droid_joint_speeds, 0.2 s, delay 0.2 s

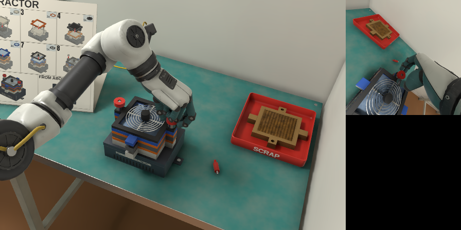R joints 19 28 81 -10 -92 75, 451 -524 144, 0 0 -100, 12 -99 0, 27, tips 16 26 124, 24 67 125, 7 67 125, -9 41 57, -22 41 51. Torso joints 451. Base. Camera -126 -735 733, 68 25 -69, 39 -92 6

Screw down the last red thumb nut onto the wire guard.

[-0.56, 0.82, 0.24, 1.59, 1.15, -1.56, 0.64, 0.000, 0.000, 0.000, 0.000, 0.000, 0.000, 0.000, 0.000, 0.000, -0.001, -0.002, 0.012, 0.004, -0.004, 0.019, 0.000, 0.000, 0.000, 0.00]
